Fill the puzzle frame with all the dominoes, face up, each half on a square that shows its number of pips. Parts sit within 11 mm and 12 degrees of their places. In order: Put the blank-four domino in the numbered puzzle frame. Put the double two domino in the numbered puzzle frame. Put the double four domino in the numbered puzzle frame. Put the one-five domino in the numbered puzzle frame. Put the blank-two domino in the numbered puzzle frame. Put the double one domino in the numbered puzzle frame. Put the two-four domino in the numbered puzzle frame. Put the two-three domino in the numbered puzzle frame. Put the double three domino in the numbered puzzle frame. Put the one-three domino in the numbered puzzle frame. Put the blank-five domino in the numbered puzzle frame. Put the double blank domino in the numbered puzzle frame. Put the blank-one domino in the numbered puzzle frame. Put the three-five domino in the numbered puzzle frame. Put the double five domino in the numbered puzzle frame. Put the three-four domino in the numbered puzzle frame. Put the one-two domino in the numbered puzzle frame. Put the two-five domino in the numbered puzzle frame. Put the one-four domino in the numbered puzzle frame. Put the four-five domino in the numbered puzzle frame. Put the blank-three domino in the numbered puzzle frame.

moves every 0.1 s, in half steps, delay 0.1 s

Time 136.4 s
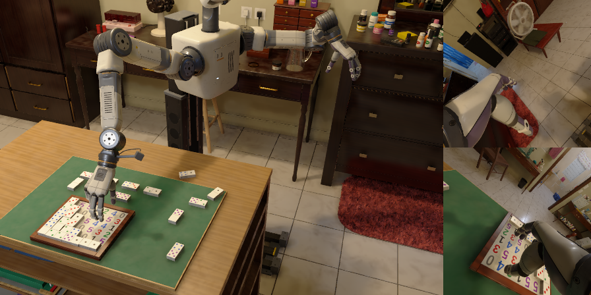C534 R414731508499600496469495405073t515503624i524591626m506591625r490540566l478539559e411625590 L625677658500600500420500560096t515512623i521394624m504394625r487393622l472396602e612672744

R634502514504508498500
R637506515504506498500
R637506515502506499500
R621520514502506499500
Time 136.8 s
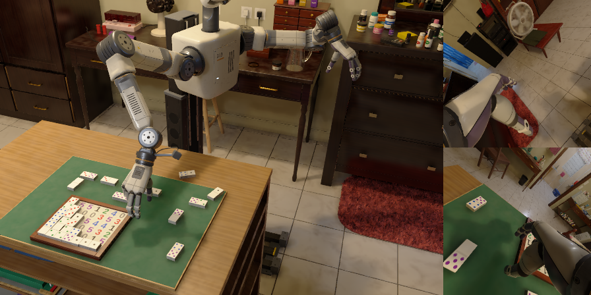C534 R442731511499600498464497407074t515502624i524590625m506591625r490540566l478539559e414629585 L625677658500600500420500560096t515512623i521394624m504394625r487393622l472396602e612672744

R602538512
R570540506500504500500
R539528503
R519512502
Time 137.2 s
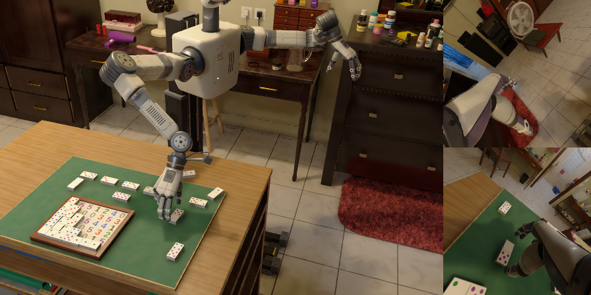C534 R463737514499600499461498408074t515502624i524590625m506591625r490540566l478539559e416644577 L626678658500600500420500560096t515512623i521394624m504394625r487393622l472396602e612672744

hold
hold
hold
hold
